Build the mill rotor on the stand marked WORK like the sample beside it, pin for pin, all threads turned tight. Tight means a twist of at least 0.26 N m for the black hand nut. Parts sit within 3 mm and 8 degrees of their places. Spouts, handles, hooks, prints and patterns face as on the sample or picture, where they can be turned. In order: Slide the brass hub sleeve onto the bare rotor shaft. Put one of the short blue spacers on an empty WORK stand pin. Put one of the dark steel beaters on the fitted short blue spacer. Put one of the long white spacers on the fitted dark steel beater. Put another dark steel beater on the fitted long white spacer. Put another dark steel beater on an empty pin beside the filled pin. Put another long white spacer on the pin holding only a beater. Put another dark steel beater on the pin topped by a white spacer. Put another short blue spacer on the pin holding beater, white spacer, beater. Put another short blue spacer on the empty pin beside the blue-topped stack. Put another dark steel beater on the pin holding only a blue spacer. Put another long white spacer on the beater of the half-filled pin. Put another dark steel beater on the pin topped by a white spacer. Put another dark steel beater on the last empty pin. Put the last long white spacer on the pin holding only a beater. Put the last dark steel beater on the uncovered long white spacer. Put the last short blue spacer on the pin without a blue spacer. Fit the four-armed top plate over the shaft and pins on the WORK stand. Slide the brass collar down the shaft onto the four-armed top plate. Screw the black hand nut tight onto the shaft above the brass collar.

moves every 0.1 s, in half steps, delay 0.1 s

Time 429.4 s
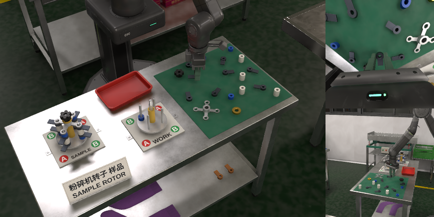C547 R521755532500600500499500400023e500618578

R426438428500510500500
R424444427500510500500
R424448427498510501500
R423452425499512503500
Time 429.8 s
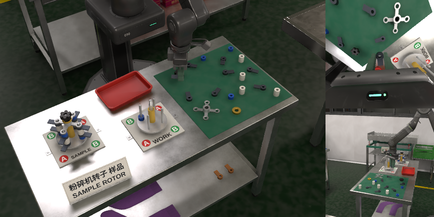C547 R503741514501600500490500400023e486615575

R421456424501512502500
R421462424500510500500
R420470422498510501500
R421484424498510501500
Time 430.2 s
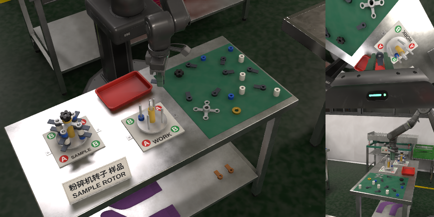C547 R487733498500600500483500402023e477616568

R432510437500508500500
R449532452500506500500
R474540475
R494536494
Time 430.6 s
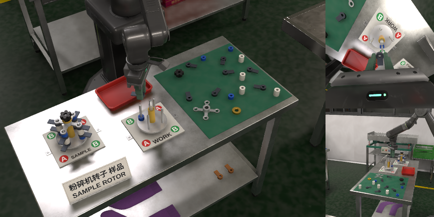C547 R474738485500600501477501403023e472623558

R501520504
R501506504
hold
hold
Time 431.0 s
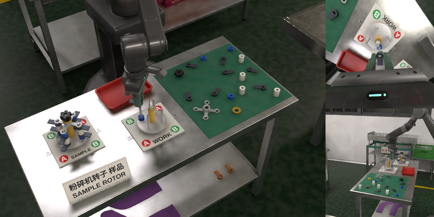C547 R474741485500600500477500403023e472625557

hold
hold
hold
R501496504
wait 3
R501506502
R501514502
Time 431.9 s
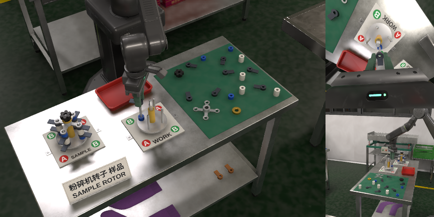C547 R474741485500600500477500403023e472625557

R501518502
R499520503
R499530503498500501500
R501540502
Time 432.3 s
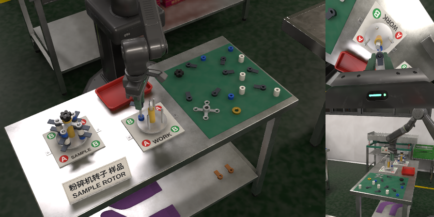C547 R474746485500600500477500403023e473627555

R501538502
R501530502
R501526502
R501524502
